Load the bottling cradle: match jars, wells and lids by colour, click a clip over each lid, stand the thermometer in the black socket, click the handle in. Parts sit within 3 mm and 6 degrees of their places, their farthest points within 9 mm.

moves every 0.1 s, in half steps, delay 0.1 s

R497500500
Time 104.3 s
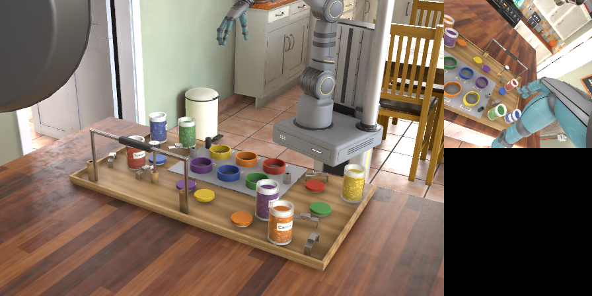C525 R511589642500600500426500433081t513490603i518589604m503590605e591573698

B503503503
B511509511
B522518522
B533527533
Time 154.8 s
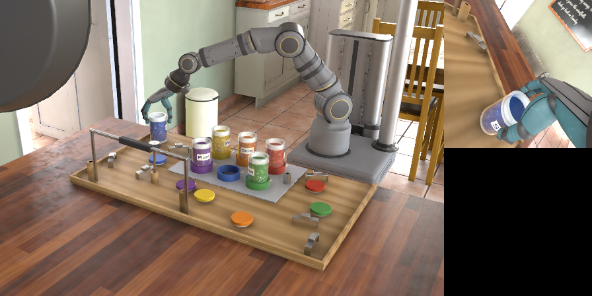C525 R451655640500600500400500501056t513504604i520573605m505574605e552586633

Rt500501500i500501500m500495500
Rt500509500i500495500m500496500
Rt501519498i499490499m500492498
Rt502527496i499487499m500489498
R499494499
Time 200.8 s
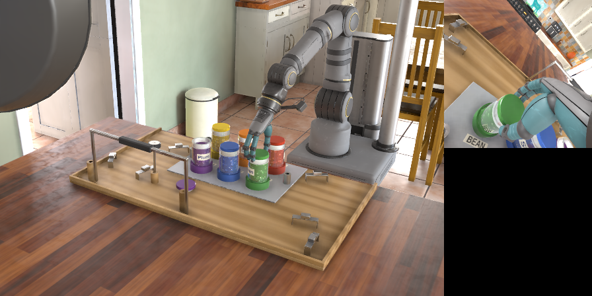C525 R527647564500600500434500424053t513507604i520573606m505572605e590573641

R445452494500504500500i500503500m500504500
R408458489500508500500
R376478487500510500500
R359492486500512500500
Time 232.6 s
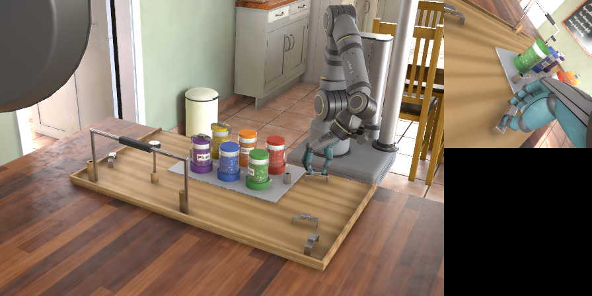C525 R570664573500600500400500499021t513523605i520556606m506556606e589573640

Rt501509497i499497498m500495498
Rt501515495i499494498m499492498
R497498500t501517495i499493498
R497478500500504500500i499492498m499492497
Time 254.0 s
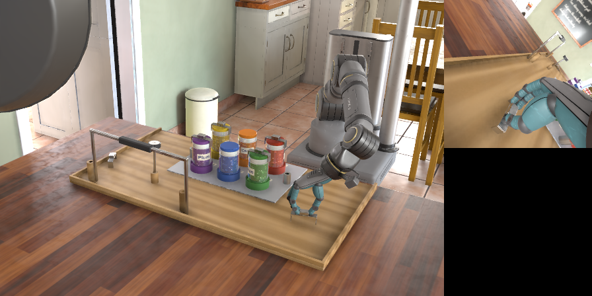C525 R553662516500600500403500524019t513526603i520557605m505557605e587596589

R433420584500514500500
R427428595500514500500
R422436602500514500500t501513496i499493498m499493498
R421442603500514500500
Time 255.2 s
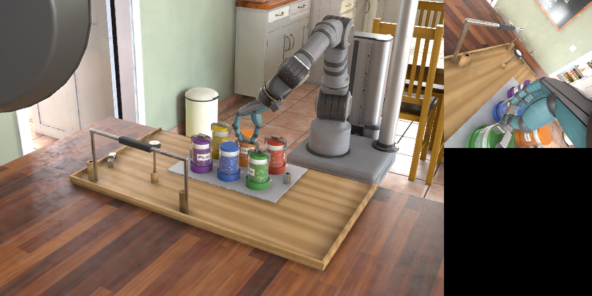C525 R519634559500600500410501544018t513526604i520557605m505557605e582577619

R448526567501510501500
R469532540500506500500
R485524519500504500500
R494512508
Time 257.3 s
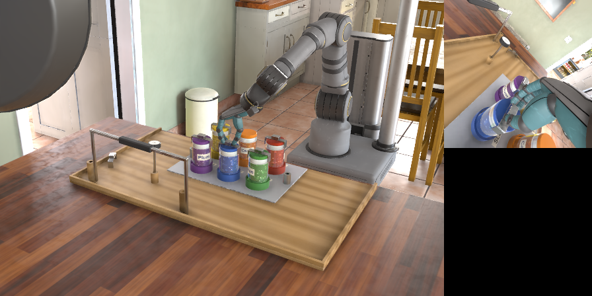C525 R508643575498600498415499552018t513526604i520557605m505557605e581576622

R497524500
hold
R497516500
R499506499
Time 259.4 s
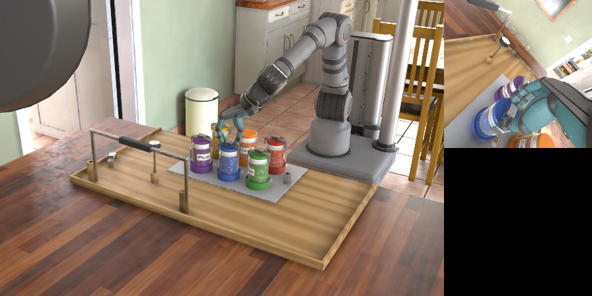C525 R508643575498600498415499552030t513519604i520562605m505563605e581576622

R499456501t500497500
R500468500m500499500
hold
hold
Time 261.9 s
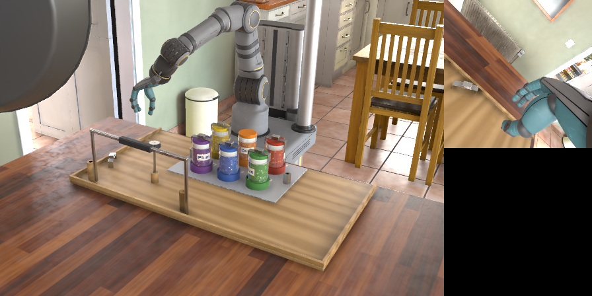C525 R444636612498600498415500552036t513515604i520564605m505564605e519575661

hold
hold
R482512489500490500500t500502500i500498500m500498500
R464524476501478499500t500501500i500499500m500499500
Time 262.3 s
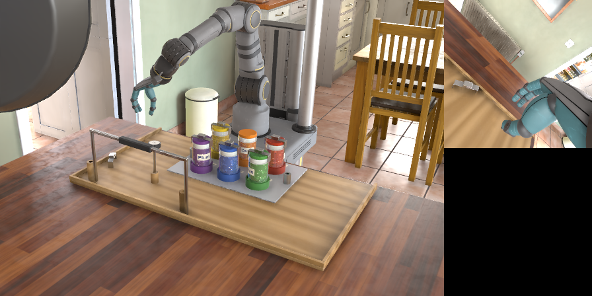C525 R444636612498600498415499552036t513515604i520564605m505564605e519575661

R443538463501466499500t500506500i500497500m500497500
R429546454501458499500t500503500i500496500m500497500
R423552449501452499500t500504500
R420556449501450499500t500500501
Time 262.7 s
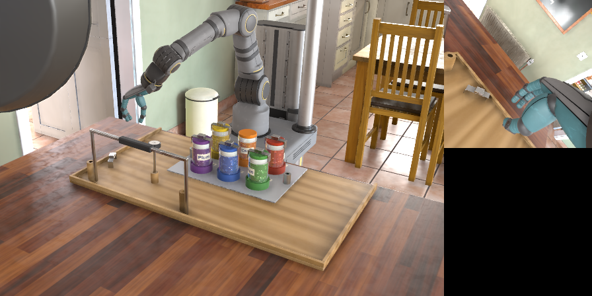C525 R436642606499600499407500536028t513520604i520560605m505560605e515577656

R424562451500448500500t500503500i500498500m500498500
R429568454500450500500t500499500i500501500m500499500
R445570464500458500500i500501500
R461566476500468500500m500501500
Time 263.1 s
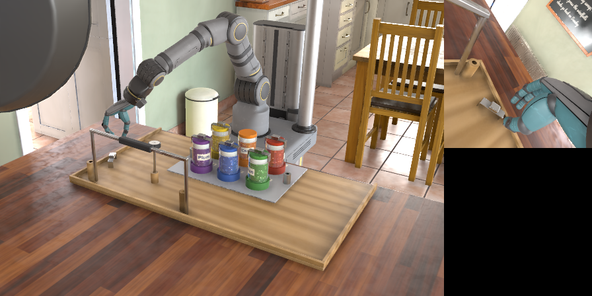C525 R424652599500600500400500510026t513521604i520559605m505559605e508582649

R479546487500480500500
hold
hold
hold
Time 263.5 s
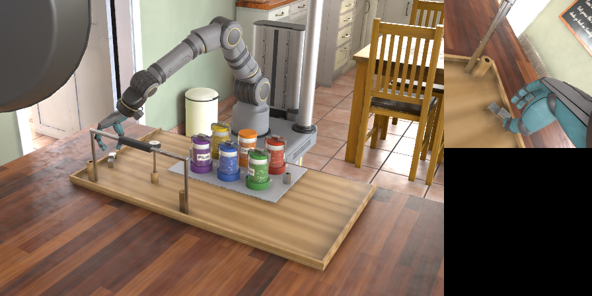C525 R421659596501600500400501498028t513519604i520559605m505559605e503585647

hold
hold
R500514500
R500528500t500502500i500497500m500497500
R500536500i500499500m500499500
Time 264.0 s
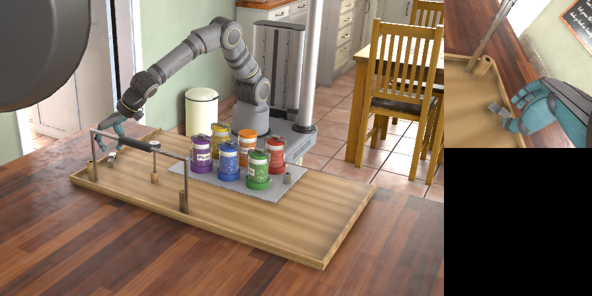C525 R421660596500600500400500498027t513519604i520559605m505559605e503585647

R499532499t500508499i499496499m500497499
R499522501t499500500i500499500m500499500
Rt500505499i500497499m500497499
R499504501t500499501i500500501m500499501
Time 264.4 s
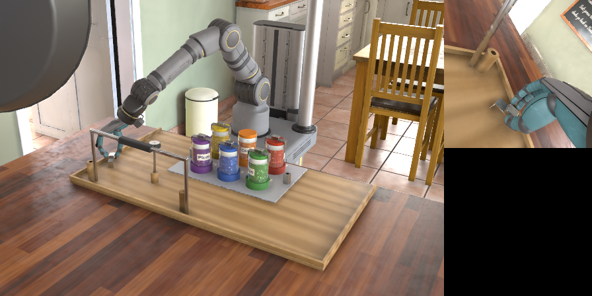C525 R421665596500600500400500498021t513523604i520556605m505557605e502586645

Rt500502500i500499500m500499500
Rt500499501
Rt500504500i500495500m500495500
Ri500496500m500496500
Rt500505500i500496500m500496500
Rt500501500i500499500m500499500
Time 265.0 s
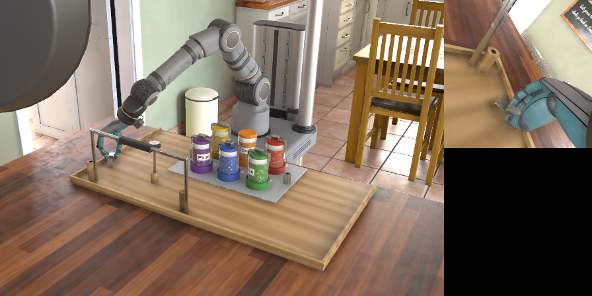C525 R420665596500600500400500498014t513526605i520553605m505553605e502587645

Rt500506498i500497499m500498499
R500500500t501512496i499495498m500495498
R500496500t502516494i499493497m500493496
R503476500m500493497
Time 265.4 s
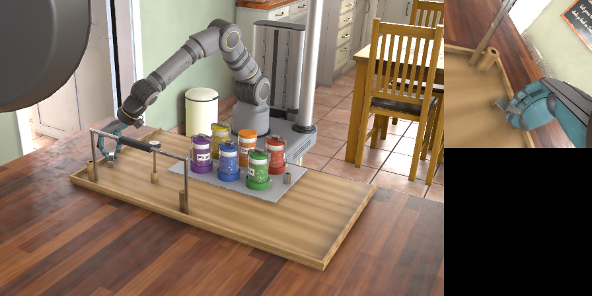C525 R420665596500600500400500498011t513528604i520552605m505552605e502587645

R510452499i499492498m500492497
R531422501
R557404502500498500500t501514495m499492497
R585402503
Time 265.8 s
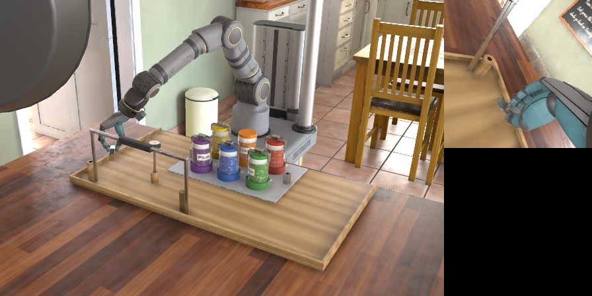C525 R423658596500600500400500498011t513528604i520551605m506552605e504585647

R606410502500496500500
R622426501500486500500
R631438503500472500500
R637450503500460500500
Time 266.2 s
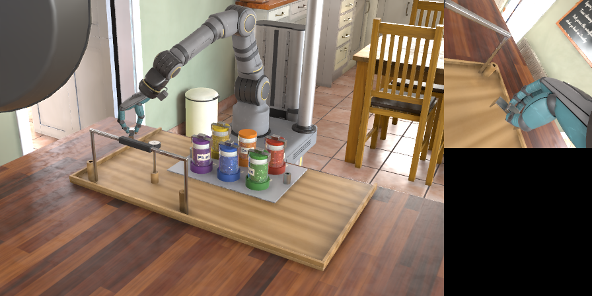C525 R440644596500600499400500494011t513528604i520551605m505551605e514577656

R641458505501454499500
R644466502501450499500
R644470502501450499500
R644474502501448499500
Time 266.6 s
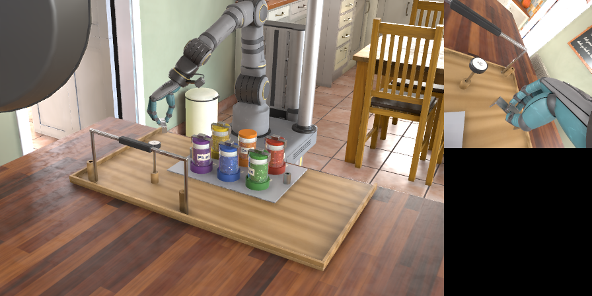C525 R462637597500600499405499470011t513528604i520551605m505551605e525573672

R646478504501448499500
R646480504501448499500
R646484504501448499500
R647488502501448499500
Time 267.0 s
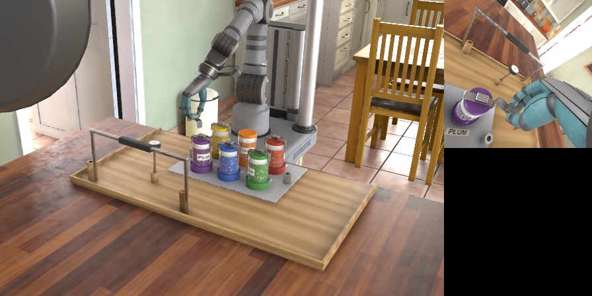C525 R482633598499600500415499448011t513528604i520551605m505551605e531574686

R646494501501448499500
R644504502500450497500
R636516502500452497500
R609530502500460497500
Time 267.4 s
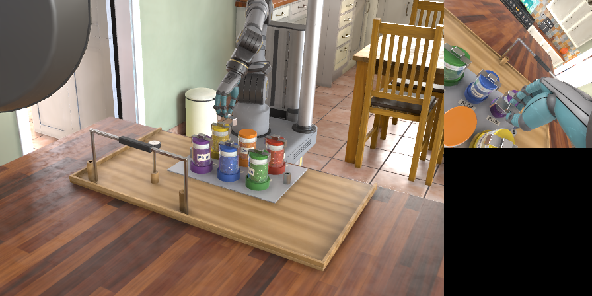C525 R506632598499600500433499426011t513528604i520551605m505551605e533576696

R575540501501470499500
R541534500501482499500
hold
hold
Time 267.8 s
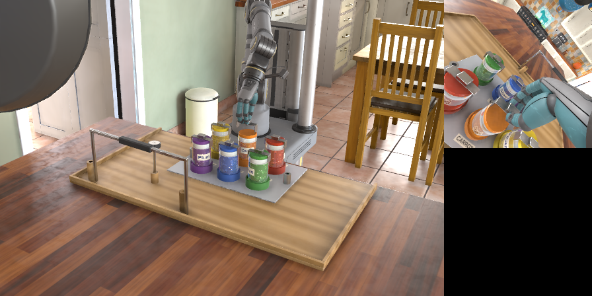C525 R521638598500600500448500415011t513528604i520551605m505551605e532577700

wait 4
R497500497
hold
hold
hold
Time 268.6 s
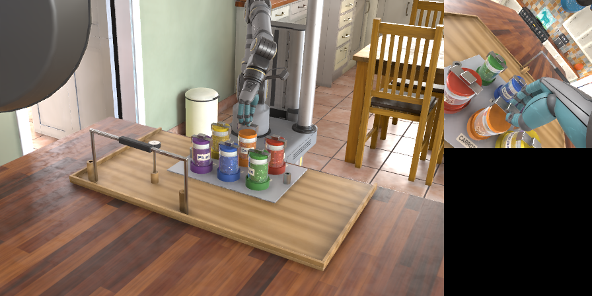C525 R521638598500600500449500414011t513528604i520551605m505551605e532577699

hold
R497502500499498499500
R497506500497496497500
R497512500
R497516500
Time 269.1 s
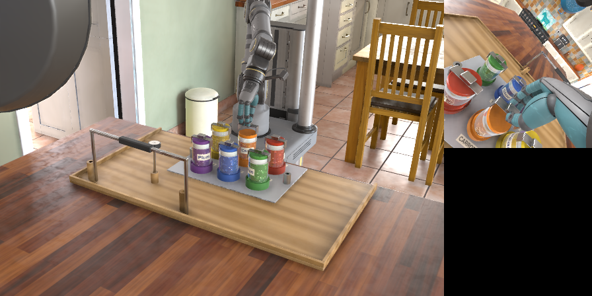C525 R521638598501600500449500414011t513528604i520551605m505551605e531577700

R497520500
R497524500
R497526500
R499522499t501511497i499494498m500494498
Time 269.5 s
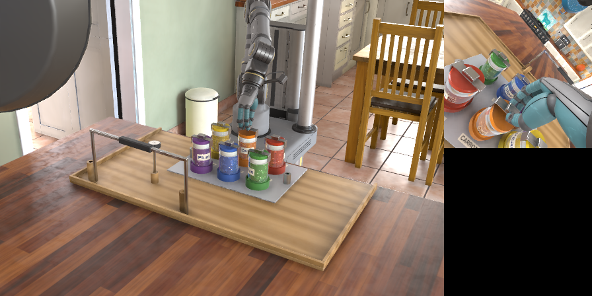C525 R521642598501600499450500413011t513528604i520551605m505551605e532577699

Rt500504499i500498499m500498499
Rt500499500i500501500m500501500
Ri500502500
Rt500499500i500502500m500502500
Rt500498500i500503500m500503500
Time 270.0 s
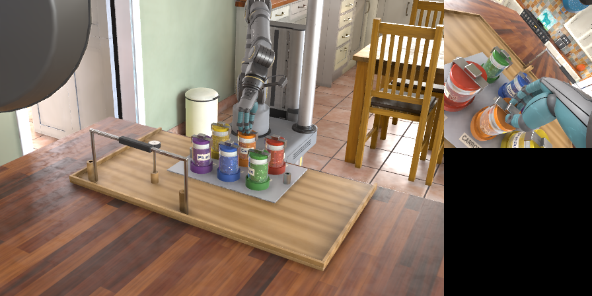C525 R521644598501600499450500413014t513526604i520553605m505553605e532577699

R497498500t500496500i500503500m500504500
R497486500
R499474501t500497500
R507474513i500501500
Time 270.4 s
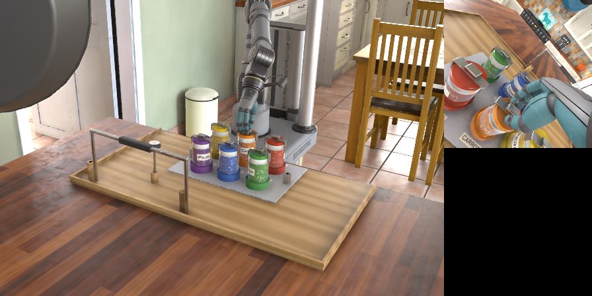C525 R521644598501600499450500413020t513523604i520556605m505556605e532577699

R515484525
R513502523
R509516516
R503524506
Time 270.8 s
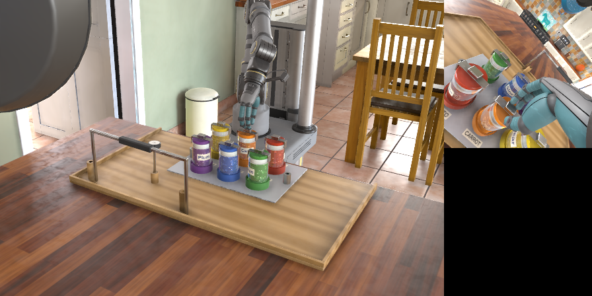C525 R523641601501600499450500413022t513522604i520557605m505557605e532579703

R499528501
R499530501501500499500
Ri500501501m500501501
R499520501
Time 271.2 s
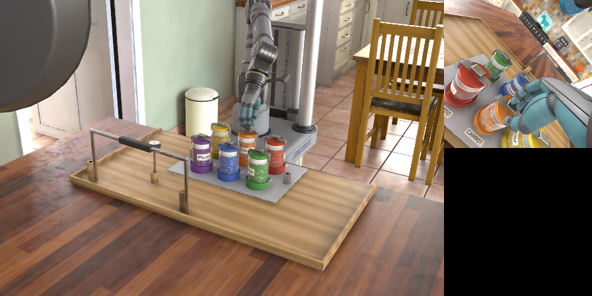C525 R523642602501600497450498413021t513522604i520556605m505556604e532579704

R499510501m500502502
R499500501i500502501
R497494500i500502501m501502502
R491494487i500502501m501502502
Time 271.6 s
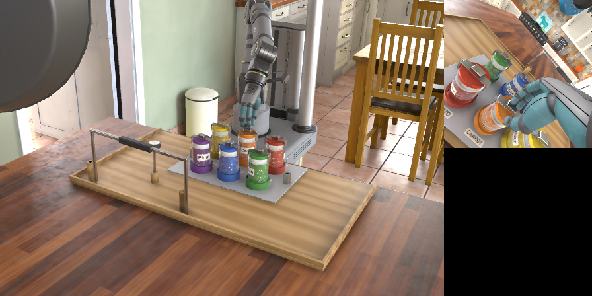C525 R523642602501600496450497413022t513522604i520556605m505556604e532579704

R482496475
R483510472i500499500
R488524481
R493524493m499499499
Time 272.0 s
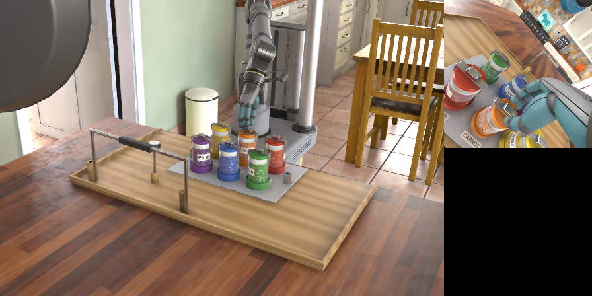C525 R522641600502600498450499413024t513522604i520558606m506558606e532578701

R496516498
hold
Rt500502500i500496499m500496499
Rt500504501i500493500m500495500
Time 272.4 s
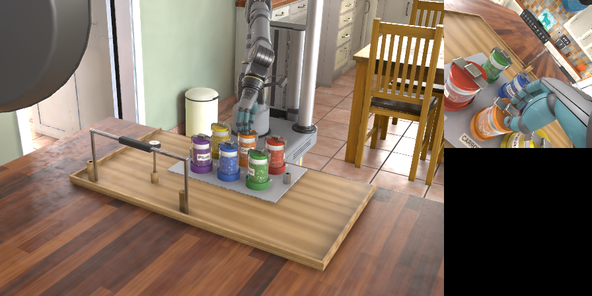C525 R521644598502600498450500413023t513522604i520557606m505557606e532577699

Rt500504500m500495500
Rt500504500i500495500m500495500
R499502499t500501500i500493500m500495500
Ri500498500m500495500
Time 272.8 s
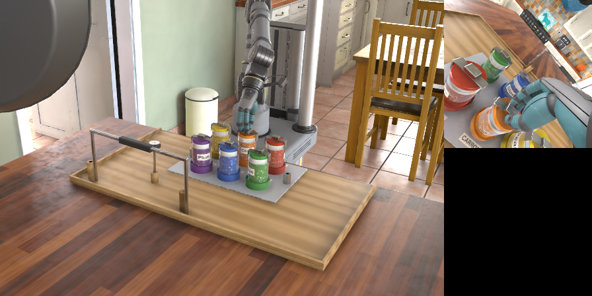C525 R521644598502600498450499413014t513525605i520551606m505552605e532577699

Rt500507498i499496498m500498499
Rt501514496i498495497m500497497
Rt502519493i498492496m500494496
R499494499t502517494
